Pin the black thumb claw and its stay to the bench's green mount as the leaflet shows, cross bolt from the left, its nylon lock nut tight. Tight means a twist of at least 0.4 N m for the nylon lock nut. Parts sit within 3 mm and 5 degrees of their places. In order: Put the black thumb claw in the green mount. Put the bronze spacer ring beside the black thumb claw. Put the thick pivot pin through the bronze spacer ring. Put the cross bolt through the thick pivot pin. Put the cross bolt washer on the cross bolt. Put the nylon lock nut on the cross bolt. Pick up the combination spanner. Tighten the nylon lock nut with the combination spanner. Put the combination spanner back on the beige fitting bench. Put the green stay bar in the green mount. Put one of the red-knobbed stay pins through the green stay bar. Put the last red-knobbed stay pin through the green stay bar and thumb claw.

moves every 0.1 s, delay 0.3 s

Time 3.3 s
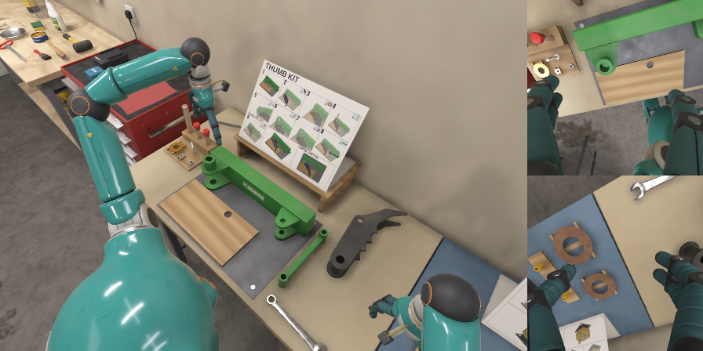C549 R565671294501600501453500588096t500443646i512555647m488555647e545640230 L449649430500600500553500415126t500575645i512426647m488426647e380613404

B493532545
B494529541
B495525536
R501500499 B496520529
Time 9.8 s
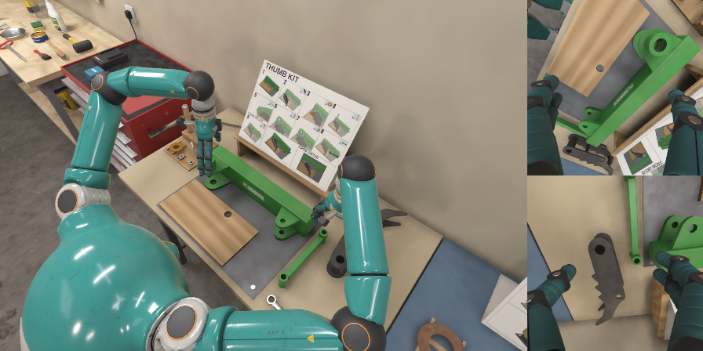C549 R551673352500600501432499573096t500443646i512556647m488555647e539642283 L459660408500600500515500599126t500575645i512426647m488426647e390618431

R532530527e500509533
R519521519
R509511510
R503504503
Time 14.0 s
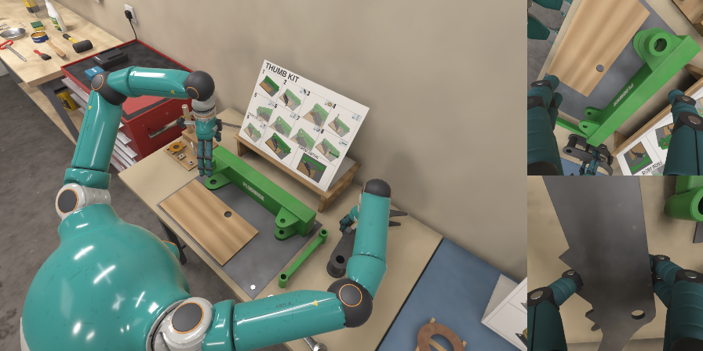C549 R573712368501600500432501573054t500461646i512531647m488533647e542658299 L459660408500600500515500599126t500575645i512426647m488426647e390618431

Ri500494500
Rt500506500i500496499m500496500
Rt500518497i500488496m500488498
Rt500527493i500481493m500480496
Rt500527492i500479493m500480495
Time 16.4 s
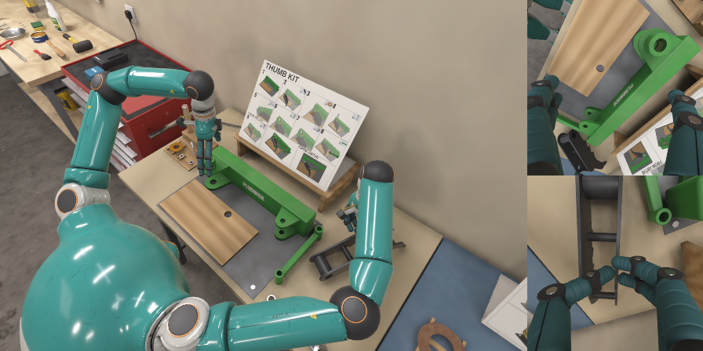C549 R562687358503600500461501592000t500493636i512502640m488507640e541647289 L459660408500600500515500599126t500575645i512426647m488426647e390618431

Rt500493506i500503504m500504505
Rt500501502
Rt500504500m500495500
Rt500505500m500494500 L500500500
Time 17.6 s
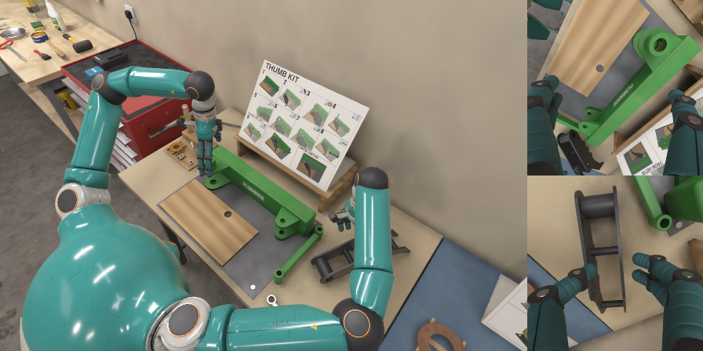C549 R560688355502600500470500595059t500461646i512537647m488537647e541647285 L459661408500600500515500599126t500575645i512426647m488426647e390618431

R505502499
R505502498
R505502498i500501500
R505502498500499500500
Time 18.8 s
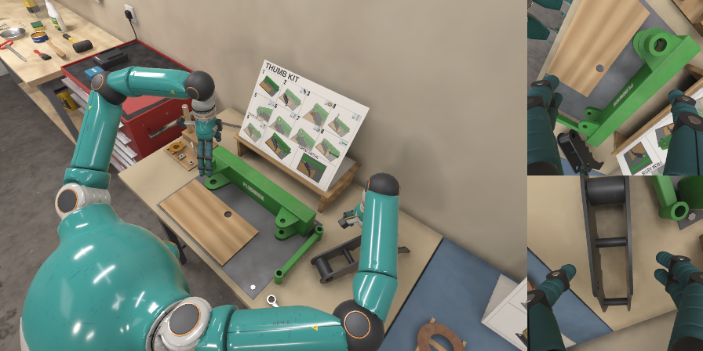C549 R567691353501600500467500594097t500443646i512557647m488557647e541648285 L459661408500600500515500599126t500575645i512426647m488426647e390618431

R504503499
R504502499500499500500
R503503499
R503504499
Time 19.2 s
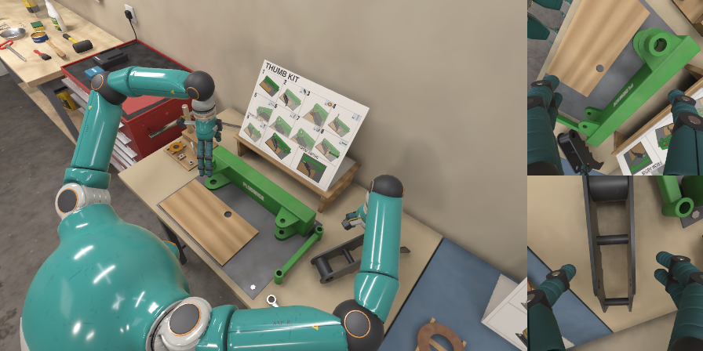C549 R568692353500600500467500594097t500443646i512557647m488557647e541649285 L459661408500600500515500599126t500575645i512426647m488426647e390618431

R502504499
R501504500
R500505500
R500504500
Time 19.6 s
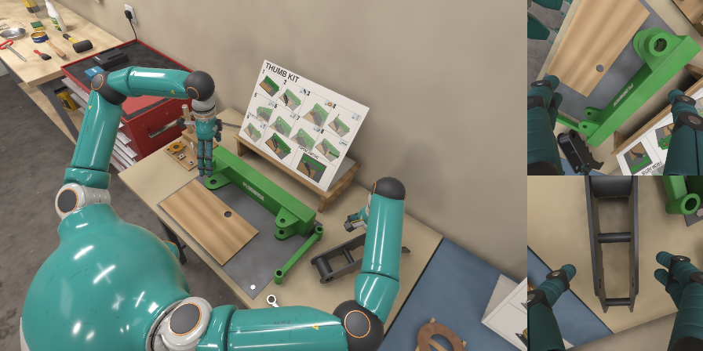C549 R570693353500600500466500594097t500443646i512557647m488557647e542650285 L459661408500600500515500599126t500575645i512426647m488426647e390618431

R500503500
hold
hold
hold
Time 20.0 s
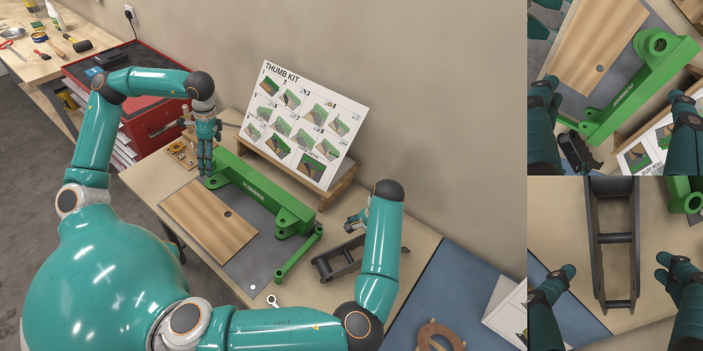C549 R570695353500600500466500594097t500443646i512557647m488557647e542650285 L459661408500600500515500599126t500575645i512426647m488426647e390618431

R500503500
R500507500
R501513500
R501517500
R500519499
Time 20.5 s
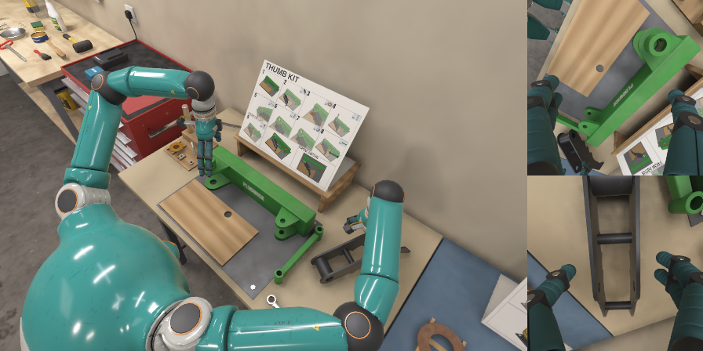C549 R570697353500600500466500594097t500443646i512557647m488557647e542651285 L459661408500600500515500599126t500575645i512426647m488426647e390618431

R500519499
R500515500501500501500
R500509500
R500504500
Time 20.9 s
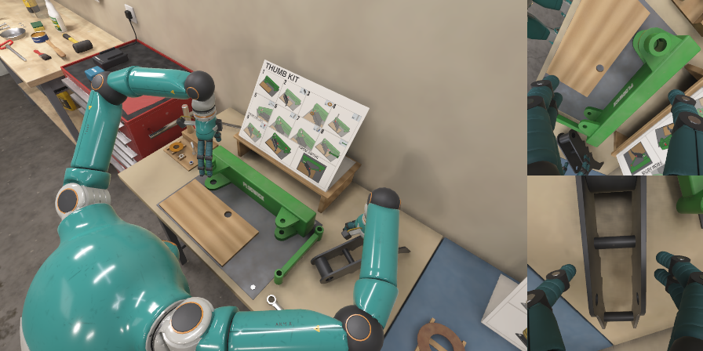C549 R570705353500600500466500594097t500443646i512557647m488557647e542654284 L459661408500600500515500599126t500575645i512426647m488426647e390618431

hold
hold
hold
Rt500505500i500496500m500495500
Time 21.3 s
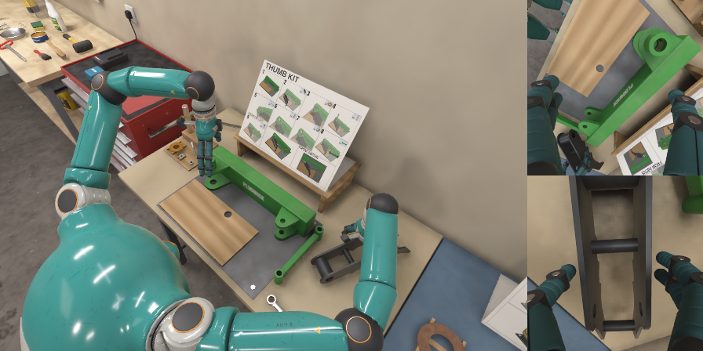C549 R570707353499600501466499594097t500443646i512557647m488557647e543655283 L459661408500600500515500599126t500575645i512426647m488426647e390618431

hold
Ri500496500m500495500
Ri500496500m500495500
Rt500501500i500495500m500495500
Rt500502500m500495500
Rt500503500i500495500m500495500
Rt500504500i500495500m500495500
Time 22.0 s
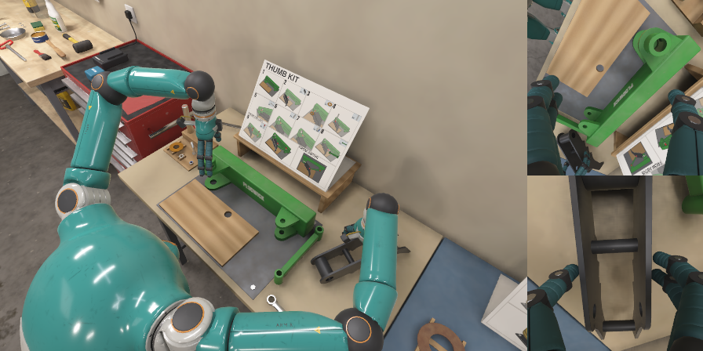C549 R570707353499600501466499594087t500447646i512551647m488550647e543655283 L459661408500600500515500599126t500575645i512426647m488426647e390618431

Ri500495500m500495500
Rt500503500i500495500m500495500
Rt500503500i500495500m500495500
Rt500504500i500495500m500499500
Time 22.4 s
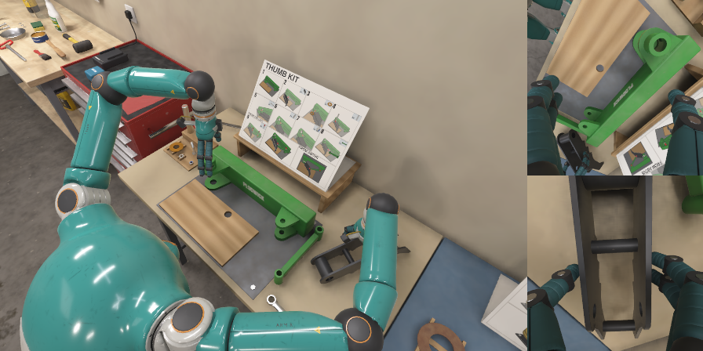C549 R570707353499600501466499594077t500451646i512546647m488544647e543655283 L459661408500600500515500599126t500575645i512426647m488426647e390618431

Rt500504500i500499500m500501500
Rt500504500i500501500m500501500
Rt500504500
Rt500505500
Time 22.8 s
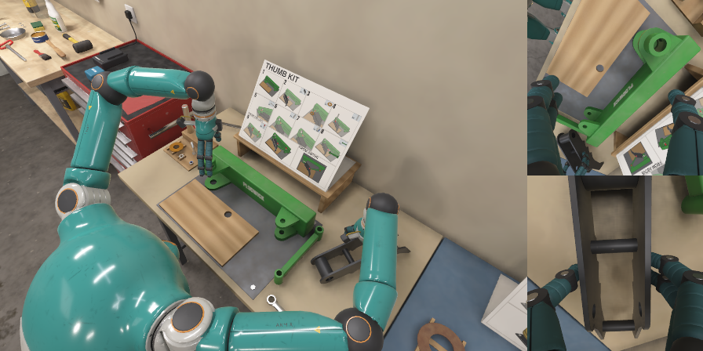C549 R570707353499600501466499594070t500454646i512542647m488542647e543655283 L459661408500600500515500599126t500575645i512426647m488426647e390618431

Rt500500499
Rt500510498i500491499m500491499
Rt500521496i500482498m500482498
Rt500529493i500476496m500476496
hold
Rt500530493i500476496m500476496
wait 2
R500498500
R500496500
R502492497499499499500
R503489493499498499500
R506487486498497498500e498491492
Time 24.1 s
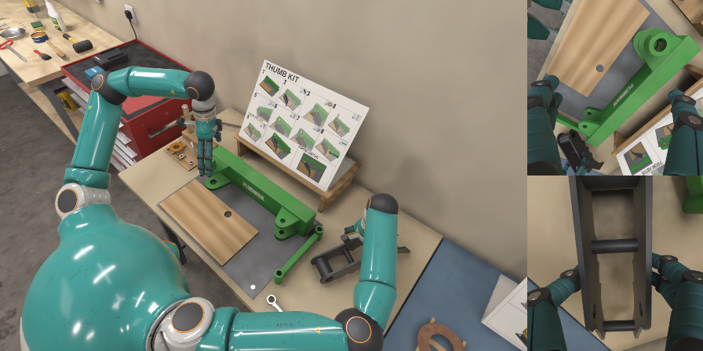C549 R570707353499600501466499594064t500460645i512541647m488541646e543655283 L459661408500600500515500599126t500575645i512426647m488426647e390618431

R509486480497496498500
R509486478496495498500
R508481479494495497500
R507482483492495496500
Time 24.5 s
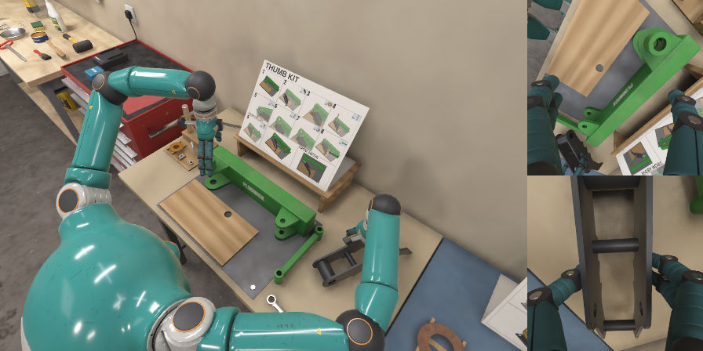C549 R572706348501600498462502593064t500460645i512541647m488541647e542653280 L460661408500600500515500599126t500575645i512426647m488426647e390618431

R506486487491496495500
R503492490488496493500
R502492493487496492500
R501492494486497492500
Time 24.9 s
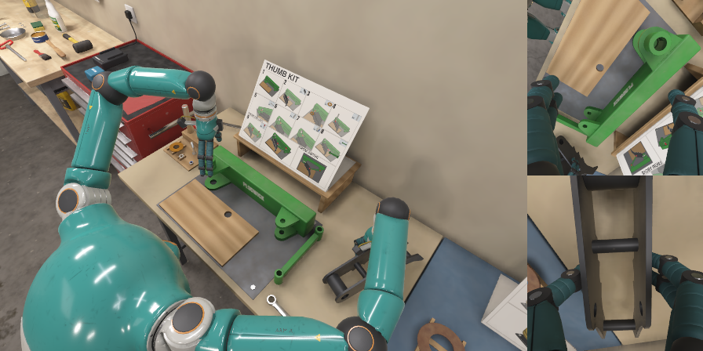C549 R577702339506599488456513589064t500461645i512541647m488541647e542652279 L459660408500600500515500599126t500575645i512426647m488426647e390618431

R500493494486497492500
R499494496486497493500
R498495500486498493500e500495518
R496496504486499492500e499492522
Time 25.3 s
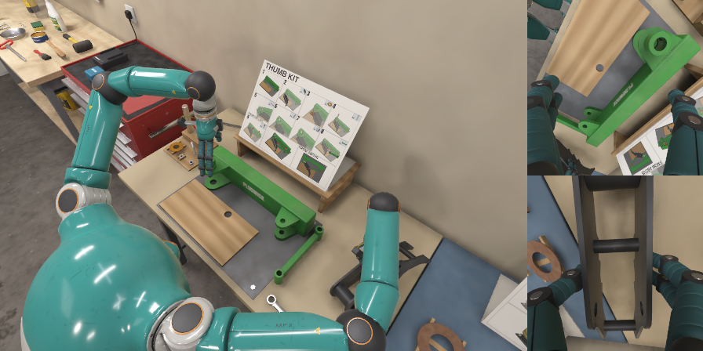C549 R579702335518594470454535582064t500461646i512542647m488542647e542651283 L459661408500600500515500599126t500575645i512426647m488426647e390618431

R494497507486499491500e498493524
R493498509486499491500e497493527
R493499509486500491500e496494530
R493499509486500491500e495496531
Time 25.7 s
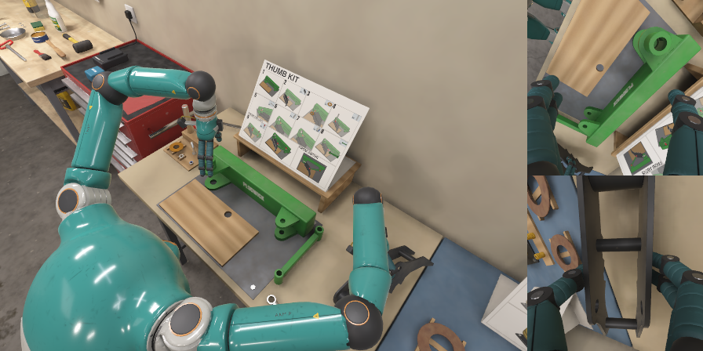C549 R579703335529583453457555571064t500463646i512544647m488544647e542650292 L460661408500600500515500599126t500575645i512426647m488426647e390618431

R493499509486500492500e493495530
R494500507488500493500e493496528
R495501505490500494500e493496523
R496502503493500495500e494496517
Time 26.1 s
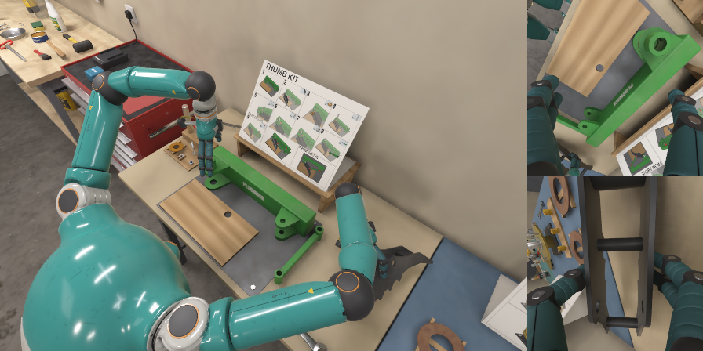C549 R577705338539568437465574558064t500464646i512545647m488545647e539648305 L459661408500600500515500599126t500575645i512426647m488426647e390618431

R497503502495500497500e495497512
R498502501497500498500
R499502500e498498504
Re499499503
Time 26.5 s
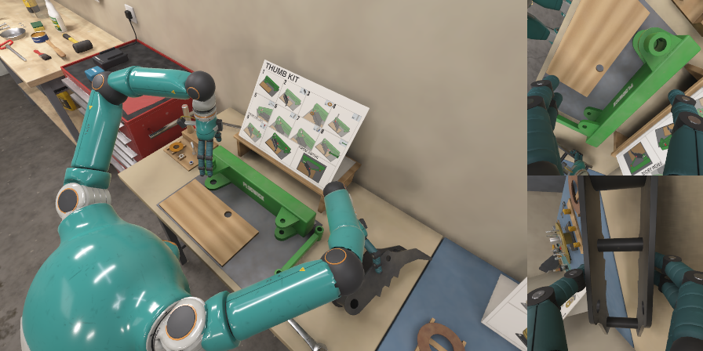C549 R575706340544556430471583548064t500464645i512546647m488546647e537647313 L459661408500600500515500599126t500575645i512426647m488426647e390618431

R500502499499500500500
R500501498
hold
R501505497t500520495i500478497m500478497
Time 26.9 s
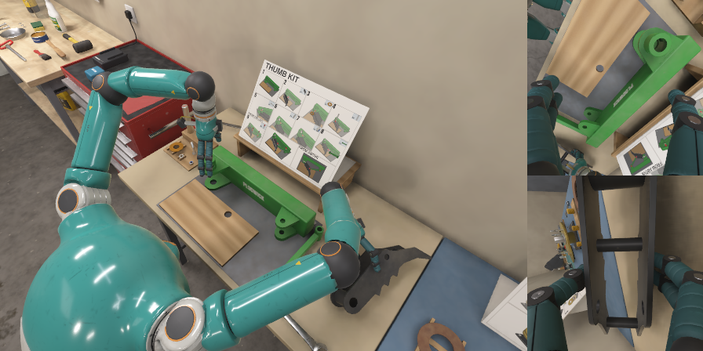C549 R575706341544554429472584546064t500464645i512545647m488545647e536647314 L459661408500600500515500599126t500575645i512426647m488426647e390619431

Rt500507499i500493500m500493500
Rt500499500i500501500m500501500
Rt500499500i500503500m500503500
Rt500497500i500503500m500503500
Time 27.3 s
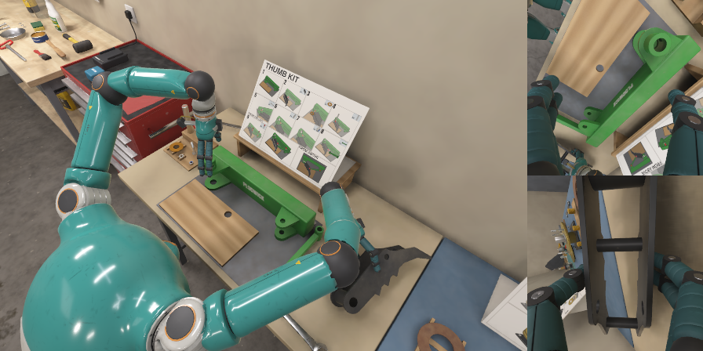C549 R575707341545554428472584546065t500463645i512544647m488544647e536647315 L459661408500600500515500599126t500575645i512426647m488426647e390619431

Rt500496500i500502500m500502500
Rt500484500i500506500m500506500
Rt500483500i500506501m500506501
Ri500505501m500505501
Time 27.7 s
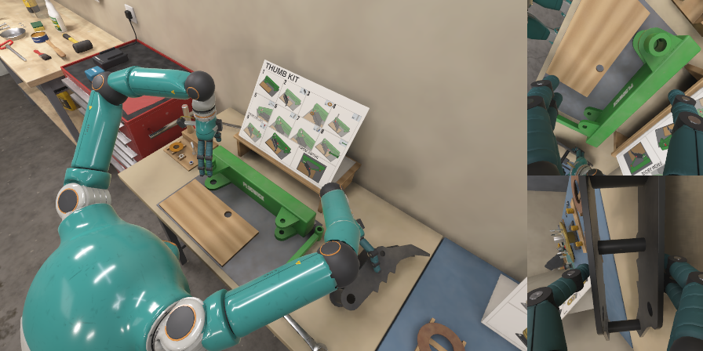C549 R575708340544554429472584546078t500461645i512555646m488555646e536647314 L459661408500600500515500599126t500575645i512426647m488426647e390619431

Ri500502501
Rm500496502
Ri500497501m500493502
Ri500496501m500491502
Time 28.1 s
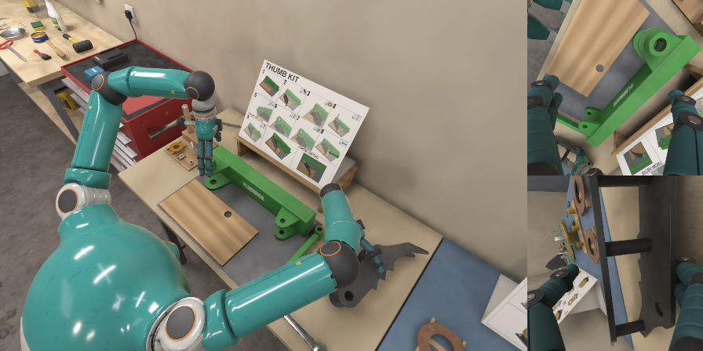C549 R575708340545553428472585546105t500444645i512565646m488568645e536647315 L459661408500600500515500599126t500575645i512426647m488426647e390619431

R499500499i500495501m500490502e499496499
R498500500i500494500m500489502e497492501
R498500502m500489502e497494502
R497501504i500495500m500490502e497496504
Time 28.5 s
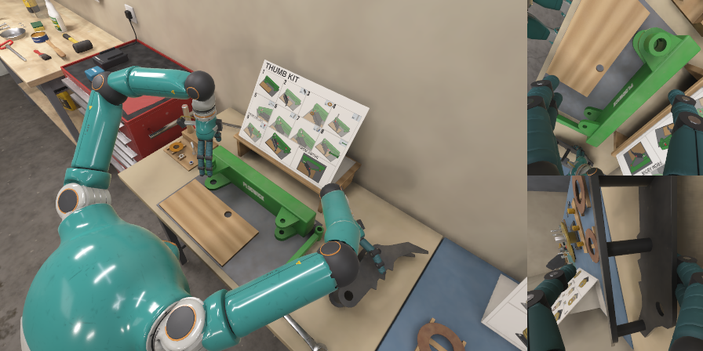C549 R575708340545553428472585545106t500443645i512565646m488567646e536647315 L459661408500600500515500599126t500575645i512426647m488426647e390618431

R497499505i500497501m500491502
R496498506m500491502
R495498507m500491502
R495499508e495495508
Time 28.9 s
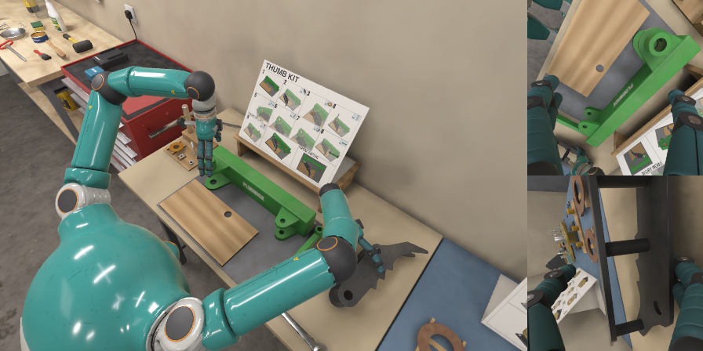C549 R574708341544553428472585545102t500443645i512561646m488563646e535645317 L459661408500600500515500599126t500575645i512426647m488426647e390618431

R494498509e494494510
R493497511m500492501e494494507
R493498511e495497506
R494497510502500500500e496498508
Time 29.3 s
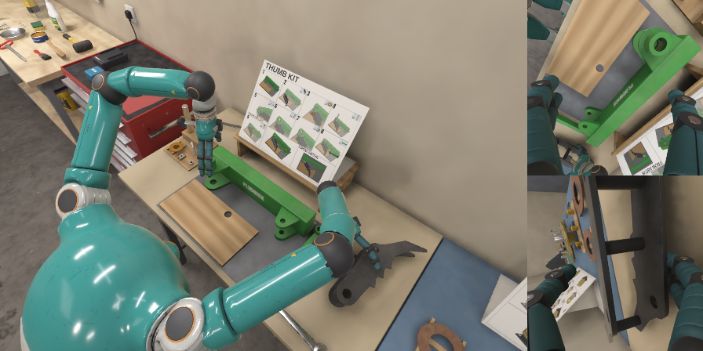C549 R572708344544553428472585545101t500443645i512561647m488561647e533645321 L459661408500600500515500599126t500575645i512426647m488426647e390618431

R494495510e496497505
R494495508m500499500
R495489508i500497499m500502499
R496484507501500501500m500501499
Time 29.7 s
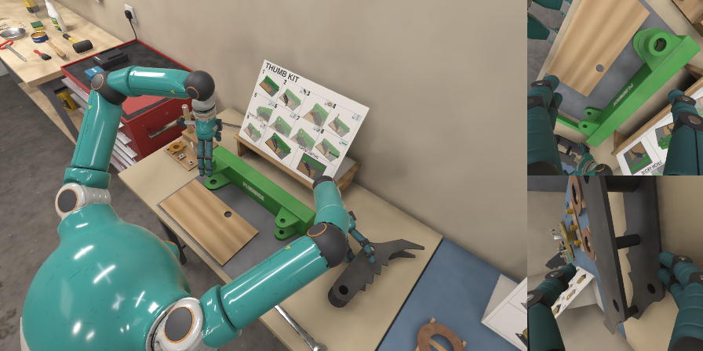C549 R570707349544554429472584546097t500443645i512559647m488555647e531644325 L459661408500600500515500599126t500575645i512426647m488426647e390618431

R497480504503500503500
R499480500507500505500e499481488
R501481496512499508500e501475476
R503481493516499511500e505477465
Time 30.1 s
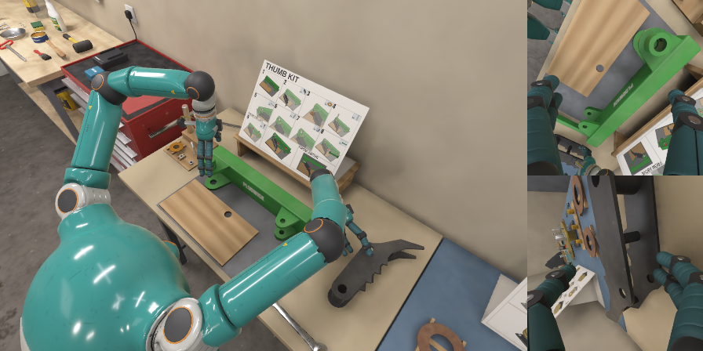C549 R567701352544556429471583548095t500443645i512556646m488555647e530641324 L459661408500600500515500599126t500575645i512426647m488426647e390618431

R504483491518499513500m500501500e508484460
R504484490519499513500e509490458
R504485490519499512500e508494457
R505486490519498512500e506496459
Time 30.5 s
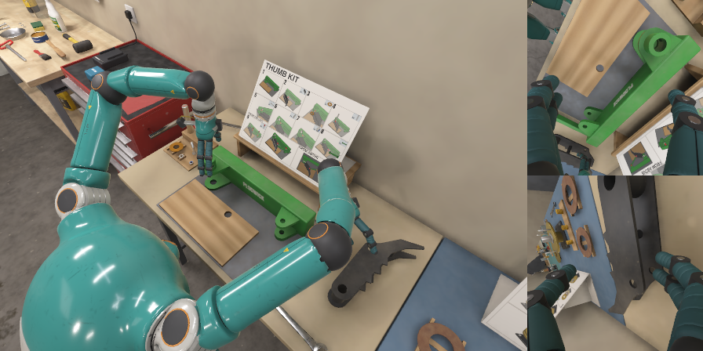C549 R568694351536574443460568562095t500443645i512556646m488555647e532631311 L459661408500600500515500599126t500575645i512426647m488426647e390618431

R506493489519498512500e505500461
R506499488519499513500
R506504487518499512500
R507507487518499511500
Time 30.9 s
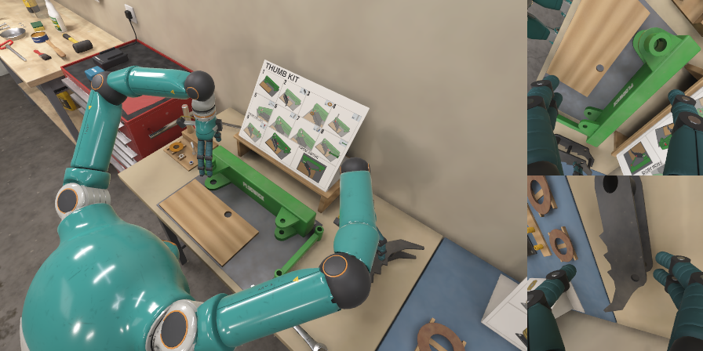C549 R570688347521592468448539576096t500443645i512556646m488556647e535630293 L459661408500600500515500599126t500575645i512426647m488426647e390618431

R505506490514499509500
R503504493510499506500
R502502497
hold
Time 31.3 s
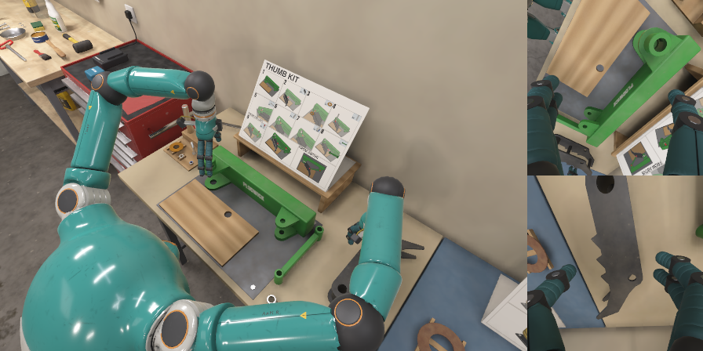C549 R572690342504600494442507581096t500443645i512556646m488556647e536634278 L459661408500600500515500599126t500575645i512426647m488426647e390618431

R500500501500500500500
hold
R500501500
R500510501
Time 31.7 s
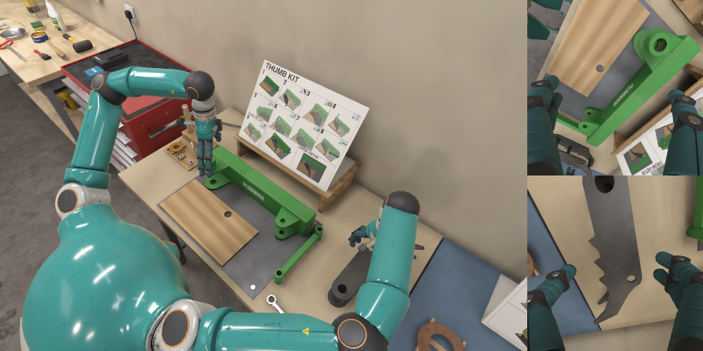C549 R572691341500600500442500581096t500443645i512556646m488556647e536635275 L459661408500600500515500599126t500575645i512426647m488426647e390618431

R500521502500501500500
R500533502
R500540503500501500500
R500539502
R500533501
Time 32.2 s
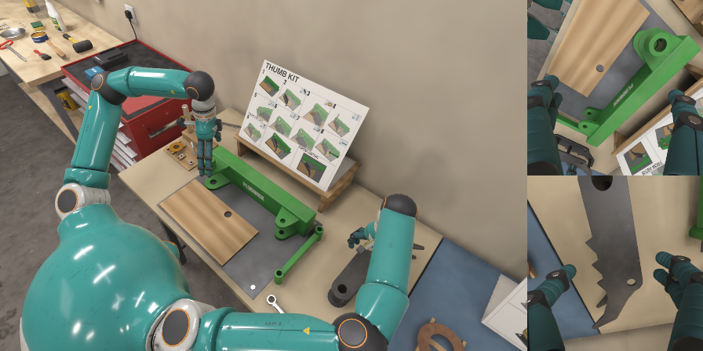C549 R572697342500600500442500582096t500443645i512556646m488556647e537638276 L459661408500600500515500599126t500575645i512426647m488426647e390618431

R500524500
R500514500500501499500
R500506500
R500502500500500500500
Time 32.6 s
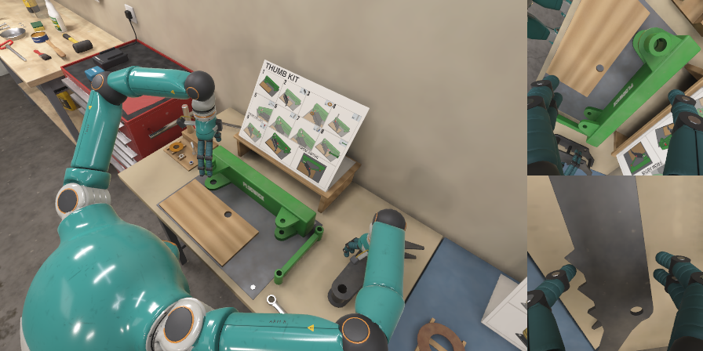C549 R572713342500600500443500582096t500443645i512556646m488556647e539643277 L459661408500600500515500599126t500575645i512426647m488426647e390618431

hold
hold
Rt500504500i500495500m500496500
Rt500505500i500494500m500495500
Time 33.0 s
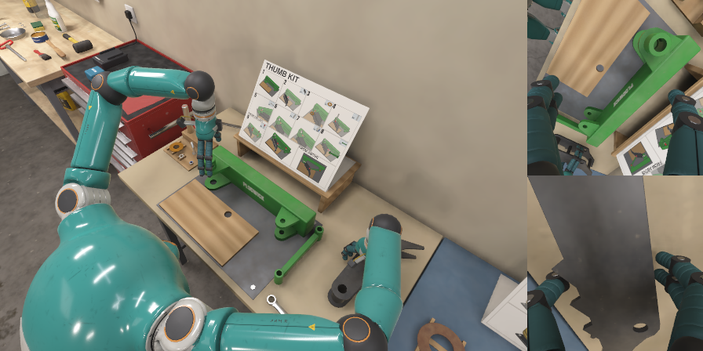C549 R572716342501600500443500582096t500443645i512556646m488556647e539643277 L459661408500600500515500599126t500575645i512426647m488426647e390618431

Ri500494500
Rt500503500i500494500m500495500
Ri500494500m500495500
Rt500502500i500494500m500495500
Rt500503500i500494500m500495500
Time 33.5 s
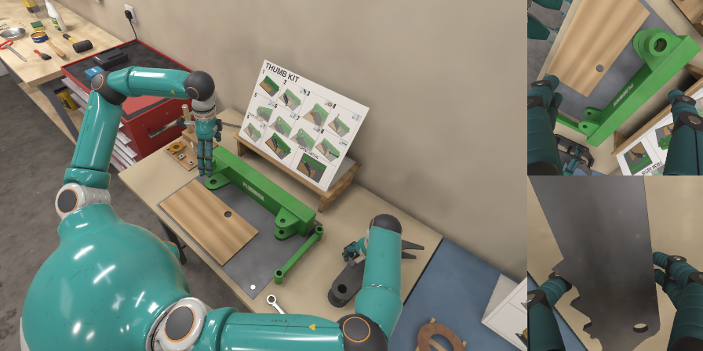C549 R572716342501600500443500582085t500448645i512549646m488551647e539643277 L459661408500600500515500599126t500575645i512426647m488426647e390618431

Rt500504500i500494500m500495500
Rt500504500i500495500m500495500
Rt500504500i500495500m500495500
Rt500504500i500495500m500495500
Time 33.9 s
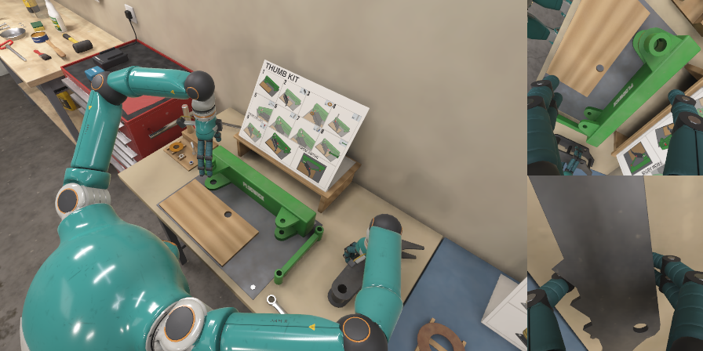C549 R572716342501600500443500582075t500451645i512542646m488545647e539643277 L459661408500600500515500599126t500575645i512426647m488426647e390618431

Rt500504500i500495500m500495500
Rt500505500i500495500m500495500
Rt500505500i500495500m500495500
Rt500505500i500495500m500495500
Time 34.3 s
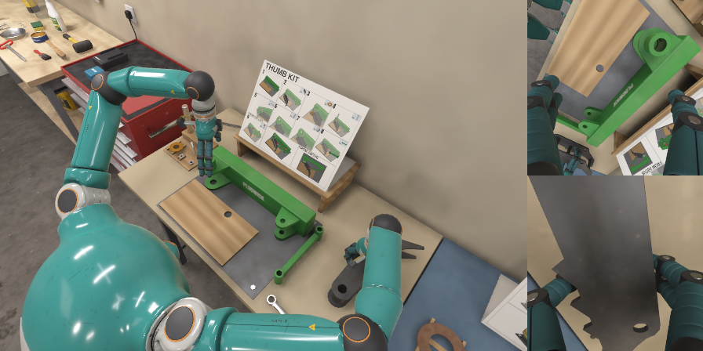C549 R572716342501600500443500582065t500456645i512536646m488539647e539643277 L459661408500600500515500599126t500575645i512426647m488426647e390618431

Rt500505500i500496500m500495500
Rt500505500i500495500m500495500
Rt500505500i500496500m500495500
Rt500505500i500496500m500495500
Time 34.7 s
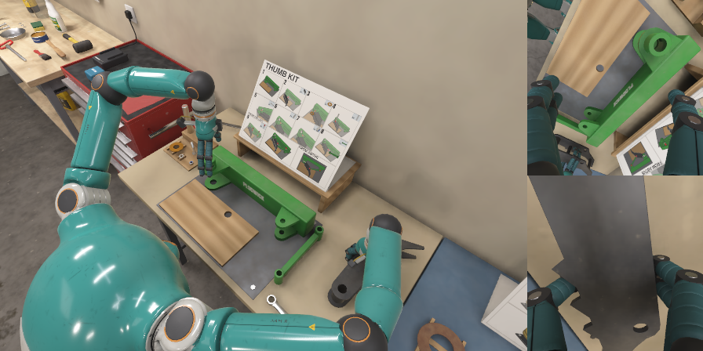C549 R572716342501600500443500582053t500462645i512531646m488533647e539643277 L459661408500600500515500599126t500575645i512426647m488426647e390618431

Rt500505500i500496500m500495500
Rt500505500i500496500m500495500
Rt500505500i500496500m500501500
Rt500501500i500496500m500501500
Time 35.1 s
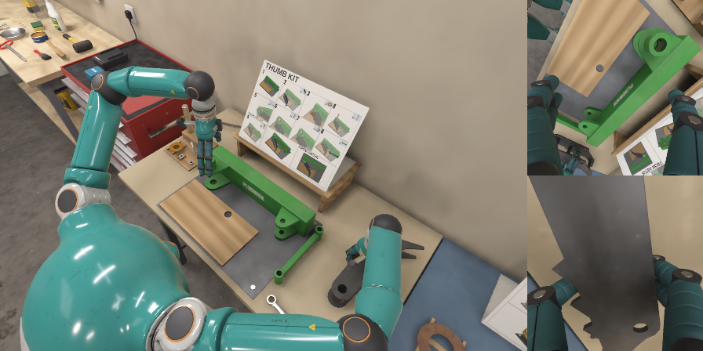C549 R572716343501600500443500582042t500468645i512526646m488528647e539643277 L459661408500600500515500599126t500575645i512426647m488426647e390618431

Rt500499500i500496500
Ri500496500
Ri500496500
Rt500506499i500497499m500495499
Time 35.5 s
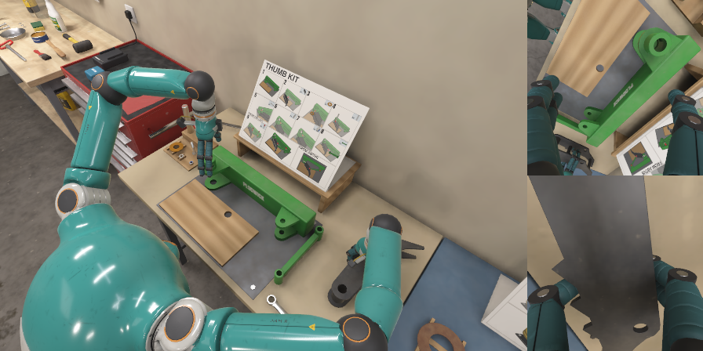C549 R572716342501600500443500582038t500470645i512521646m488529647e539643277 L459661408500600500515500599126t500575645i512426647m488426647e390618431

Rt500517495i500490496m500487496
Rt500526491i500483493m500480494
Rt500524491i500482493m500481494
Rt500521492i500482494m500481495
Ri500484495
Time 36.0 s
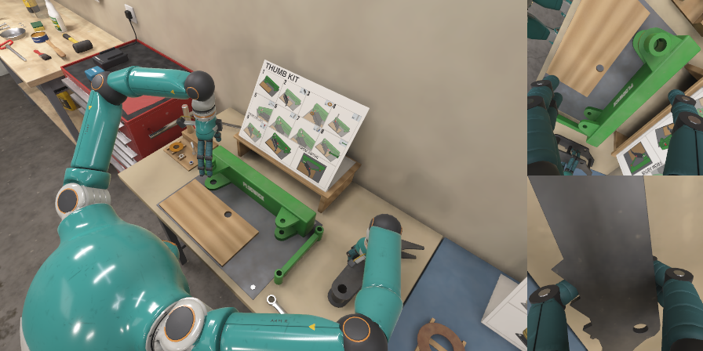C549 R572716342500600500443500582025t500477643i512516644m488523645e539643277 L459661408500600500515500599126t500575645i512426647m488426647e390618431

Rt500517494i500486496
hold
hold
R500492500
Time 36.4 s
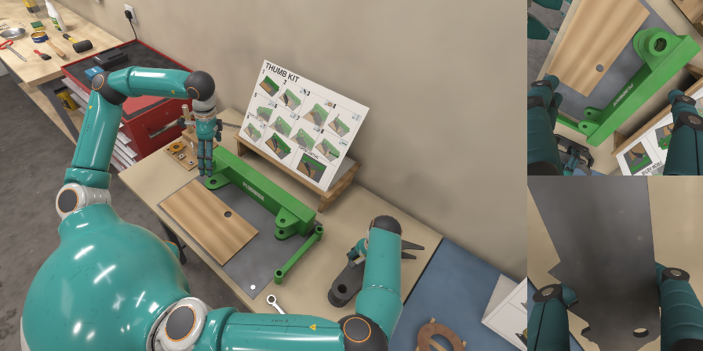C549 R572717342500600500443500582016t500482641i512511643m488518643e539643277 L459661408500600500515500599126t500575645i512426647m488426647e390618431

R500489500
R499484501
R499480502
R498481502
R498478501
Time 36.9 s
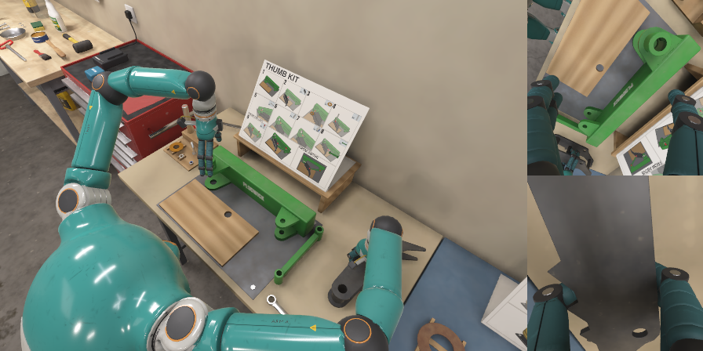C549 R573716342500600500443500582016t500482642i512512643m488518643e539643276 L460661408500600500515500599126t500575645i512426647m488426647e390618431

Re498493501
hold
hold
hold
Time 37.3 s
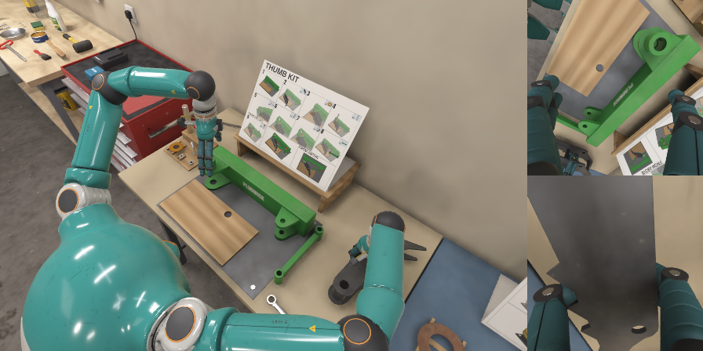C549 R573710343500600501443500582016t500482642i512511643m488518644e539641276 L460661408500600500515500599126t500575645i512426647m488426647e390618431

hold
hold
R498492500
hold
